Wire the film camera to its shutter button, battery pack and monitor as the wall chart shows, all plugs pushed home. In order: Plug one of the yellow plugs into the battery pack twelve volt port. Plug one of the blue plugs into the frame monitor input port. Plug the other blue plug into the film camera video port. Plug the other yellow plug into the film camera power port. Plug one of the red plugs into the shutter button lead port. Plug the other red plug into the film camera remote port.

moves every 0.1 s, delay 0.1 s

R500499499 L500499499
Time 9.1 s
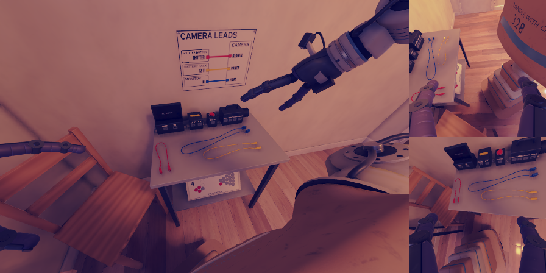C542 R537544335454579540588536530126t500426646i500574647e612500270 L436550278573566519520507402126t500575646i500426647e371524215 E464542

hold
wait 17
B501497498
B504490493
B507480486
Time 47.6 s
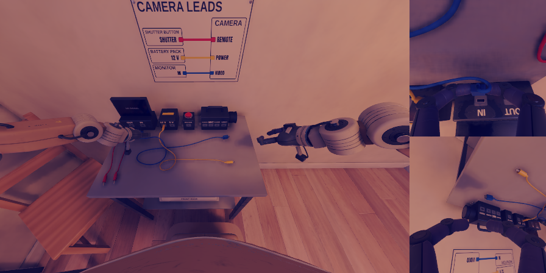C550 R552602338464571561414500449024t500479630i500520630e625558269 L413634366499577564400500499015t500517630i500485631e378551287 E500550

L498496509501499500500
L498496513
L498496513501499500500
L499496510
L499497507
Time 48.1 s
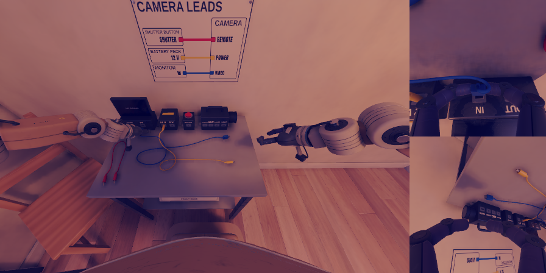C550 R552602338464571561414500449024t500479630i500520630e625558269 L412633371498576565400500498015t500517630i500485631e380551288 E500550

L499498505
L500498504
L501498504
L500498504
L500498504
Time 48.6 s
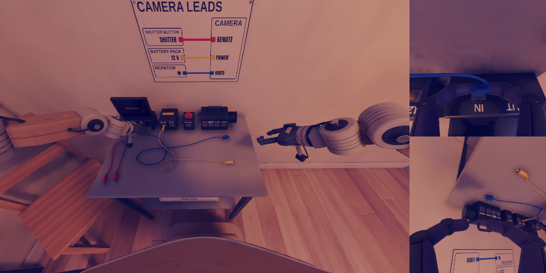C550 R552602338464571561414500449024t500479630i500520630e625558269 L412633375498576565400500498015t500517630i500485631e382551290 E500550

L500498504
L500498505
L499498506
L499497507
L499497507
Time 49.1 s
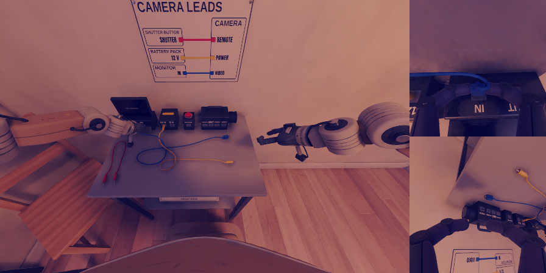C550 R552602338464571561414500449024t500479630i500520630e625558270 L412633376498576565400500498015t500517630i500485631e383552291 E500550

R500499500 L499497508
L499497509
hold
hold
L499496508
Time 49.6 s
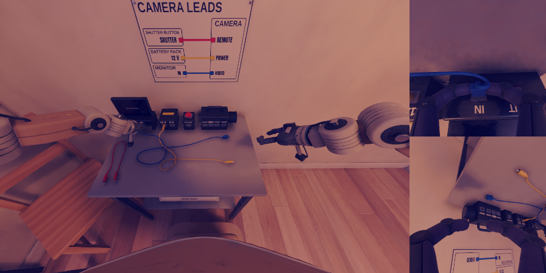C549 R552602339464571561414500449024t500479630i500520630e625558270 L412633377499576565400500498015t500517629i500485631e384552292 E500550

L499497506500499500500
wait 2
L500497506
L500497507
hold
L499497508
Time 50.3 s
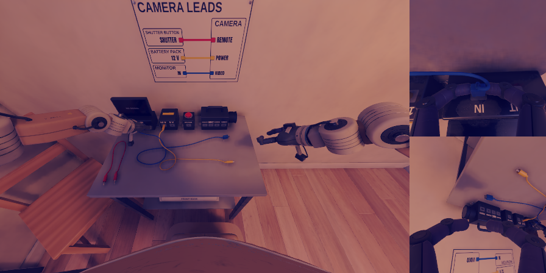C549 R552602339464571561414500449024t500479630i500520630e625558270 L412633378498576565400500498015t500517629i500485631e384552292 E500550

hold
L500496509
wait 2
L500497506
L500496503
L500497500
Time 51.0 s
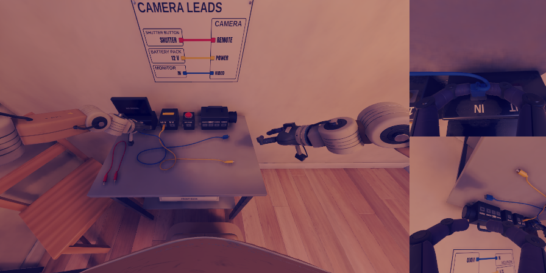C549 R552602339464571561414500449024t500479630i500520630e625558271 L411633378498576565400500498015t500517629i500485631e384552292 E500550

L500497498
L500497498
hold
hold
L500498498
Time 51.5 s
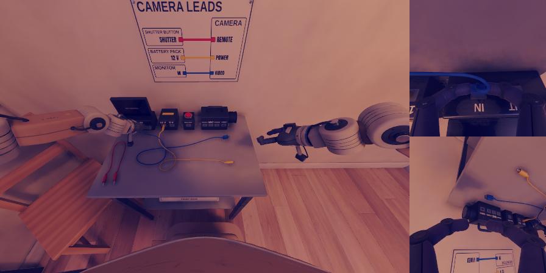C550 R552602338464571561414500449024t500479630i500520630e625558269 L411633377498576565400500497015t500517630i500485631e383552291 E500550

L500498497
hold
L500499497i500529478
hold
hold
L500498499
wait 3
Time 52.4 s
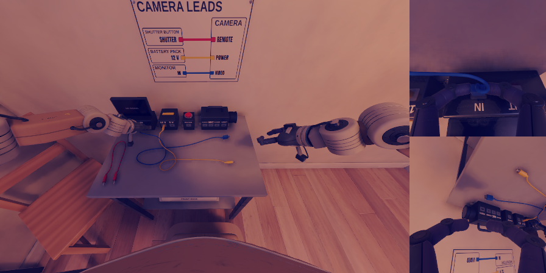C550 R552602338464571561414500449024t500479630i500520630e625558269 L412633376498576565400500497015t500516630i500485631e383552291 E500550

Lt500488493i500520488
Lt500498499i500504499
Lt500502500i500499500
Lt500504500i500496500
Lt500507501i500492500
Lt500507501i500492499
Lt500503500i500495499
Lt500500499i500499499
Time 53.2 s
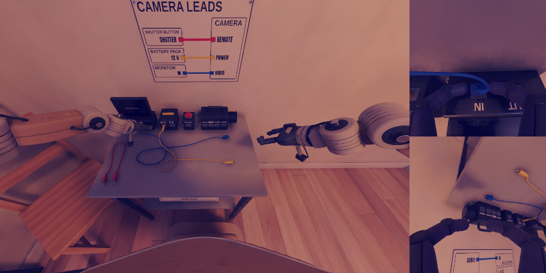C550 R552602338464571561414500449024t500479630i500520630e625558269 L412633376498576565400500497031t500525631i500477631e383552291 E500550

Lt500498499
hold
R499499500500499499500 L500498498
R496501502500496497500 L500496496
R492505507500491494500 L500492493
R486510513501485490500 L500485489
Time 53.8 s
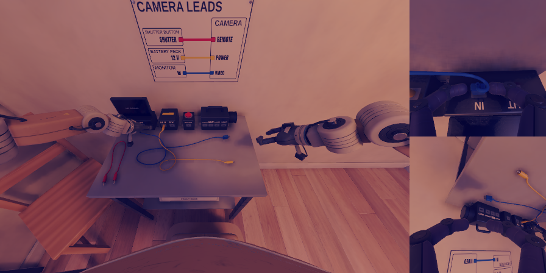C550 R551603339463572559417503445024t500479630i500520630e624558270 L412632376498576565400500497030t500523630i500477631e383551290 E500550

R481515517501478486500 L501478483500501500500
R477517521501474484500 L506472476501504500500
R475519524501471482500 L512469469501508500500
R473520525502470481500 L519468461501513499500
R473520524502470480500 L524469456502518499500
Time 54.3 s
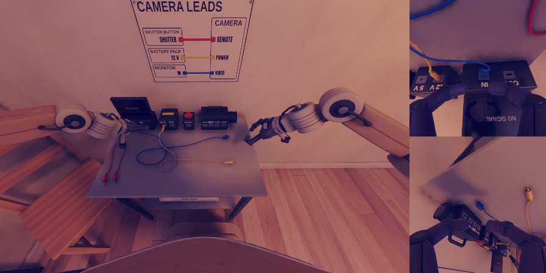C550 R540613350461582543453522415024t500479630i500520630e611560285 L416619364503575566400500505029t500523630i500477631e374545284 E500550

R473520524502470480500 L529471453503522499500e478487475
R473520524502470481500 L531472453503523499500
R477517521502474483500 L528476458502520499500
R481514518502479486500 L524480464501517500500
R488508512502486490500 L517486476501512500500
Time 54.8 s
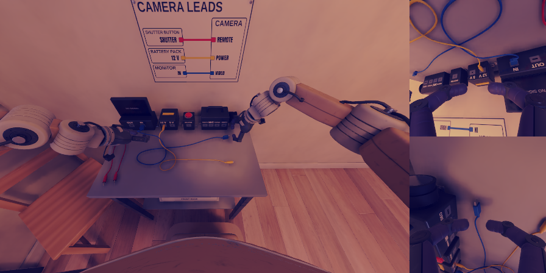C550 R527624362472592526511530405024t500479630i500520630e583554302 L431605341528571564408500540029t500523630i500477631e364540271 E500550

R493504506502492494500 L511491485501508499500
R498501502 L506495492
R501499500501499499500
hold
hold
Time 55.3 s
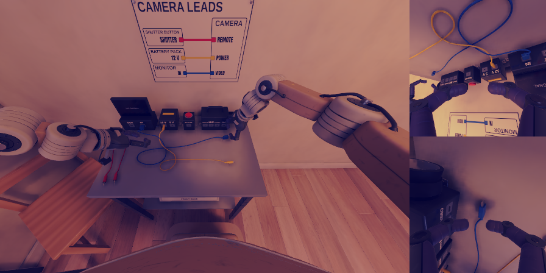C550 R524626365476594525524531408024t500479630i500520630e572551304 L435603336534570562412500548029t500523630i500477631e362539268 E500550

hold
hold
hold
R501499497
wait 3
R500505500
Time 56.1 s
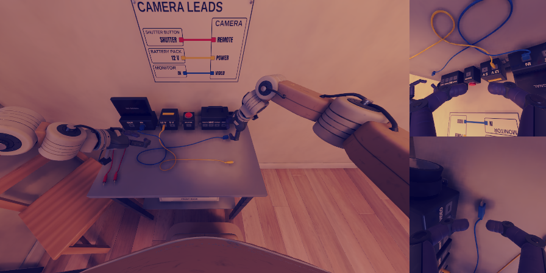C550 R524627365476594525523531408024t500479630i500520630e572551304 L435603336534570562413500548029t500523630i500477631e362539268 E500550

R499511501
R499516501
R500518500500501500500
R500517499
R500513499
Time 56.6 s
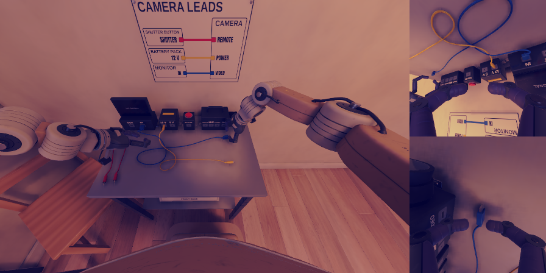C550 R524633366476594525523530408024t500479630i500520630e568554304 L435603336534570562412500548029t500523630i500477631e362539268 E500550

R501510498
R501507498
R501503498
hold
hold
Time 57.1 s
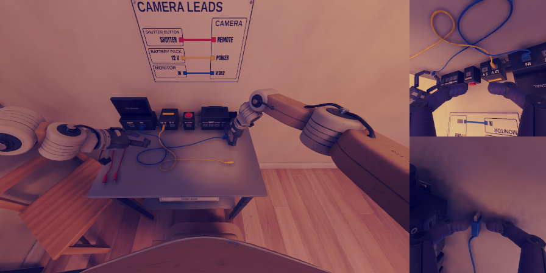C550 R523639366476594525523530407024t500479630i500520630e566557303 L435603336534570562413500548029t500523630i500477631e362539268 E500550

Rt500505500i500495500 Lt500503500i500498500
hold
Ri500495500
Rt500503500i500495500
Rt500503500i500495500
Rt500503500i500495500
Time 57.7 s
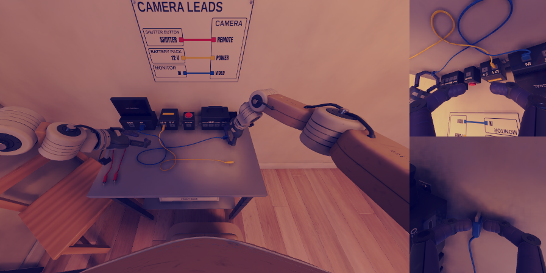C550 R523639366476594525523531408014t500484630i500514630e566557303 L435603336534570562413500548034t500526630i500475631e362539268 E500550

Rt500504500i500495500
Rt500502498i500495497
Rt500509493i500485489
Rt500515489i500476481
Rt500515489i500475480
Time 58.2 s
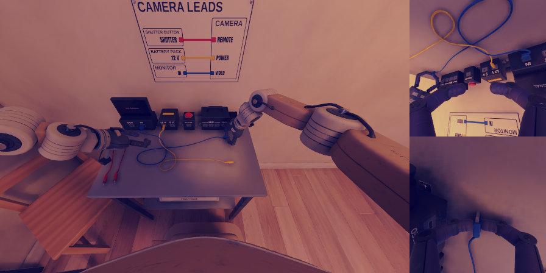C550 R523639366476594525523531407007t500487629i500510630e566557303 L435603336534570562413500548034t500526630i500475631e362539268 E500550

Rt500516490i500474480
R501498498i500473480 L502498499
R501496498 L507498499498501499500
R501492498i500473479 L514499499496502497500
R499484495502498501500 L526499499493504493500
R496477490503495503500 L537500499491505490500
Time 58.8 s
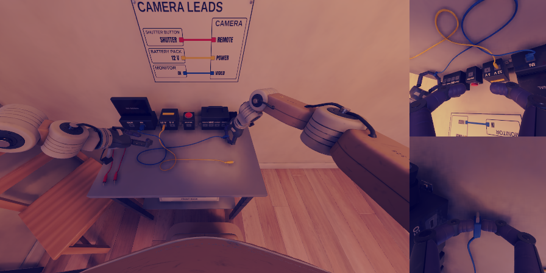C550 R523638366476594525523531408006t500488629i500510631e567556303 L437603336537571560413503550034t500526630i500475631e363539270 E500550

R492472481507490505500 L547500498488506487500e519501526
R487468471511485507500 L553501498486507485500e523504528
R481468460515480509500 L555501498486508485500e524507527
R477470454517476511500 L555501498486508484500
R477473455517475512500 L556501498485508484500
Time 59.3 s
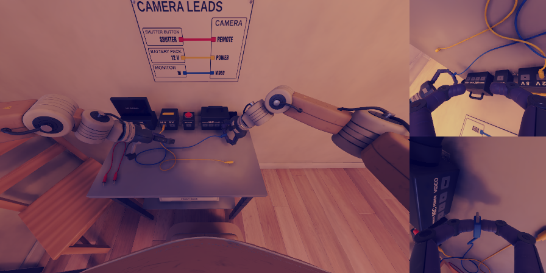C550 R517623355462586534537548421006t500488629i500510631e588557299 L462604335559571538424534555034t500526630i500475631e373540283 E500550

R480477461515478510500 L555501499486508484500
R485483472511484508500 L553503499487507485500
R490489482506490505500 L548506499489505488500
R495494491503495503500 L540507500492504491500
R498498496t500516490i500473477 L532508500495503494500e528513511
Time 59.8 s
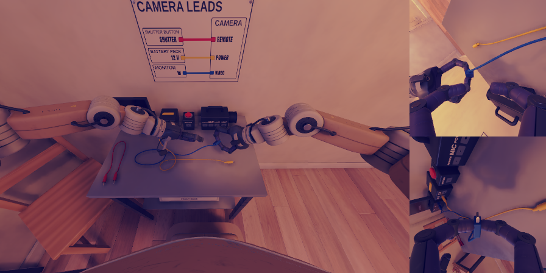C550 R507612338438570536550570449006t500488629i500510631e601562292 L491606334580559513444565551034t500526630i500475631e389550295 E500550

R499499498500499501500 L521507499498501497500e519508507
L512505499e512505504
hold
hold
R500499499
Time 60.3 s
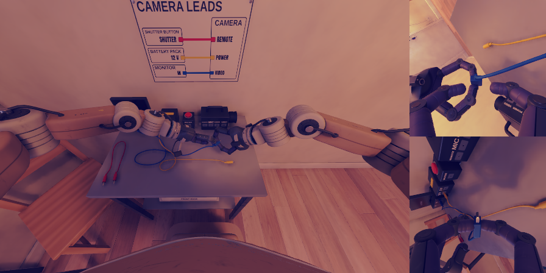C550 R507612337437569535550571451006t500488629i500510631e602562291 L501609334583555508449571549034t500526630i500475631e398554298 E500550

L500499499
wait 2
R499499499 L499498499
R499499500
hold
R499498499
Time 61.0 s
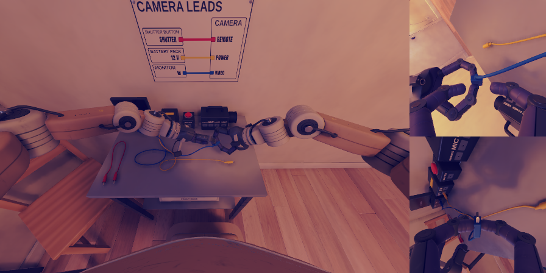C550 R507612337437569535550571451006t500488629i500510631e602562291 L501609334583555508449571549034t500526630i500475631e398554298 E500550

hold
L500499499
hold
Rt500515491i500473476 L502500499
L506502500501500500500
L510504500501500501500
L513506500501499501500
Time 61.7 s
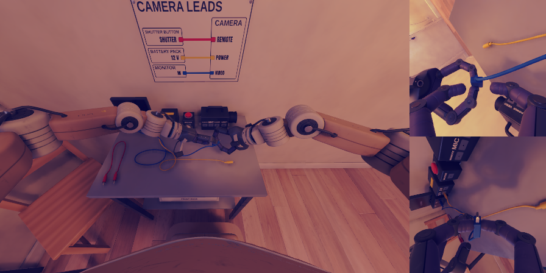C550 R506612337437569535550571451006t500488629i500510631e602562291 L503610335583555508449570549034t500526630i500475631e399554298 E500550

L512505500501499501500
L508504500
L504502499
hold
hold
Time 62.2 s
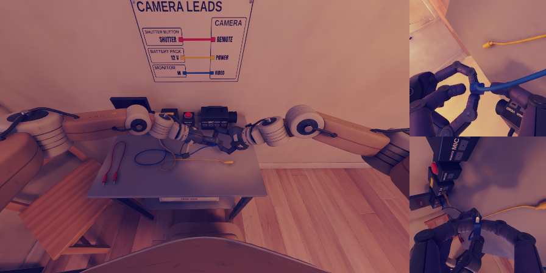C550 R506612337437569535550571451006t500488629i500510631e601562291 L507613335582556509448569550034t500526630i500475631e404556300 E500550

hold
Lt500493500i500505500
hold
Li500505500
Li500505500
Lt500499500i500505500
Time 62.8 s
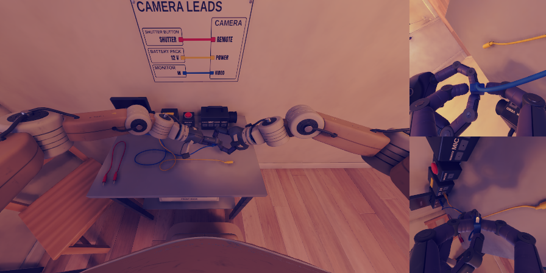C550 R506612337437569535550571451006t500488629i500510631e601562291 L507613335582556509447569550023t500519630i500480631e404556300 E500550

Lt500504500i500505500
Lt500502500i500501500
Lt500494497i500510494
Rt500515492i500473475 Lt500486493i500520487
Lt500482490i500526481
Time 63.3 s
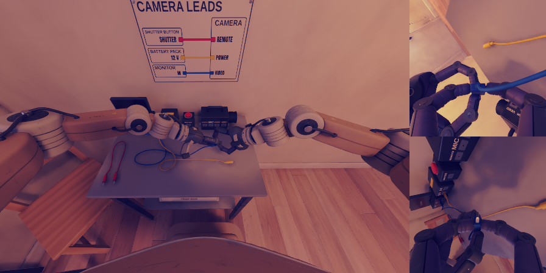C550 R506612337437569535550571451006t500488629i500510631e601562291 L507613335582556509448569550017t500518629i500485630e404556300 E500550

Lt500485491
Lt500483490i500527482
hold
hold
Li500527481
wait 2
Rt500508496i500484489
Rt500501500i500499500
Rt500498500i500502500
Rt500496500i500504500
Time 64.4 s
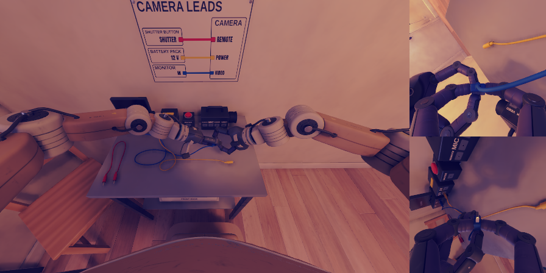C550 R506612337437569535550571451007t500487630i500511631e601562291 L507613335582556509447569550015t500517629i500485630e404556299 E500550

Rt500490501i500510499
Rt500491500
Rt500496500i500506500
Ri500502500
hold
Rt500501500
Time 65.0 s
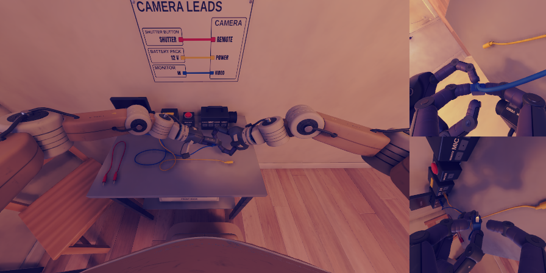C550 R506612337437569535550571451025t500479630i500520631e602562291 L507613335582556509447569550015t500517629i500485630e404556299 E500550

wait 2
R502497498
R505493496
R510488494499502501500
R517485492498505502500
R523483492495510505500 L498499501501499501500
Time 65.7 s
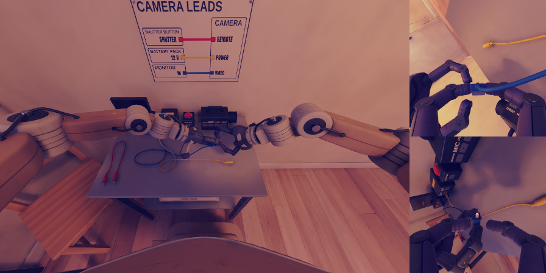C550 R510609335437569536549571449024t500479630i500520631e604561290 L507613335582556509448569550015t500517629i500485630e404556299 E500550

R527485494491516508500 L494500503502496504500
R529490497487523511500 L486502508503491509500
R530493500485529514500 L477505515505486514500
R529496501484531516500 L470507520508482518500
R530497502483533517500 L464509524510478522500
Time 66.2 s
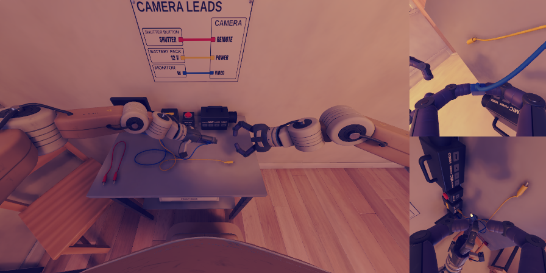C550 R525604334440565547509563423024t500479630i500520631e616559281 L500615341570567525430557544015t500517629i500485630e402553300 E500550

R529497502483533516500 L463509526510476524500e519481509
R529496503482533516500e513492488 L462509527510474525500
R529497503482533516500e511490491 L464508526510476524500
R529497503483533516500 L467507524509478521500
R527496502484531515500 L474506518508483517500
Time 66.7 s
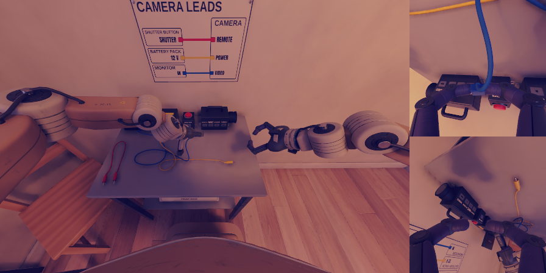C550 R541603337453566558444529422024t500479630i500520631e623556272 L479621356521579558402516514015t500517629i500485630e412545304 E500550

R524496501486527513500 L483504511505488512500
R518497501488522511500 L490502505503493507500
R512497501492515507500 L495500501
R506498501496509503500
R502498500498504501500 L499499499500499501500
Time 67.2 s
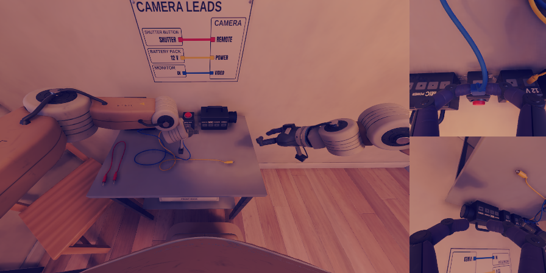C550 R552602338463570561415501447024t500479630i500520631e626553270 L472623361500576565400501500015t500517629i500485630e422546305 E500550

hold
hold
hold
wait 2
R498498498
hold
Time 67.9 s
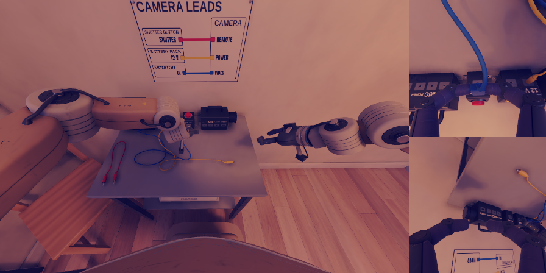C550 R552602338464571561414500449024t500479630i500520631e626553270 L472623361499576564400500499015t500517629i500485630e423547305 E500550

hold
hold
B500497500
B500486500
B500472500
L502498499 B501458500
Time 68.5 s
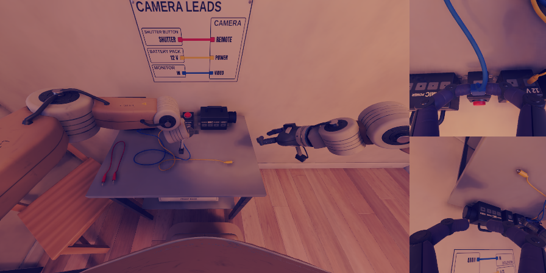C550 R553602338465571561414501449024t500479630i500520631e627553270 L473623361499576564400500499015t500517629i500485630e425547305 E500550

B501449501
R501499500 B501442501
B501439500
B501442500
B501447501
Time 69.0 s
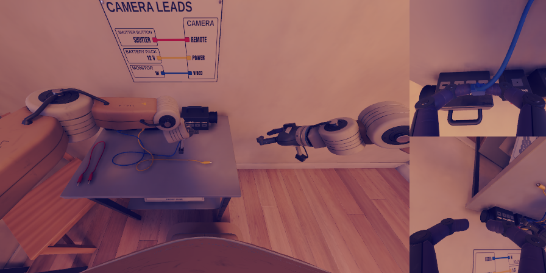C550 R552602338464571561414500449024t500479630i500520631e625553270 L472623361499576564400500499015t500517629i500485630e423547305 E500550

B500459500
B500471500
B500486500
hold
hold
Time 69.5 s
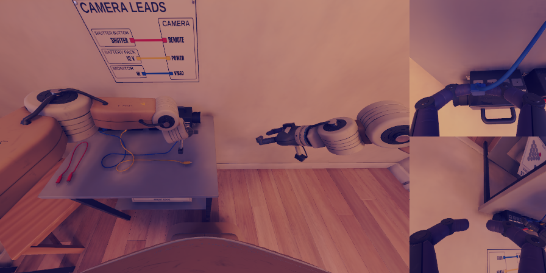C550 R551602338464571561414500449024t500479630i500520631e624553271 L471623361499576564400500499015t500517629i500485630e421547305 E500550

hold
hold
hold
hold
hold
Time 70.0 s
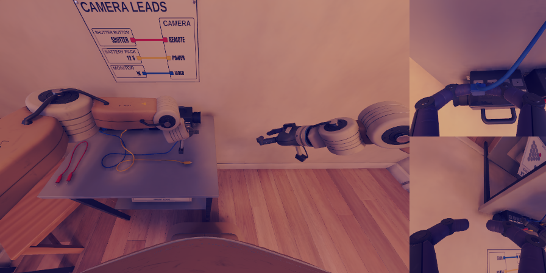C550 R552602338464571561414500449024t500479630i500520631e625553270 L472623361499576564400500499015t500517629i500485630e423547305 E500550

L499503501
L499509505
L500518509
L500522511
L499520509
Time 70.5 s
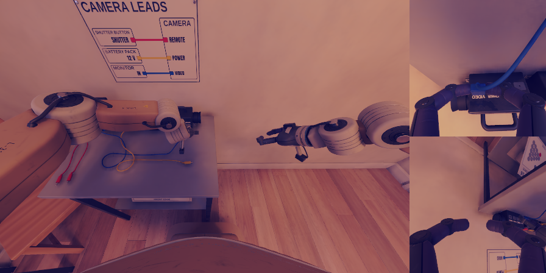C550 R552602338464571561414500449024t500479630i500520631e625553270 L472627363499577564400500499015t500517629i500485630e424549304 E500550

L499513506
L499505502501501499500
hold
hold
hold
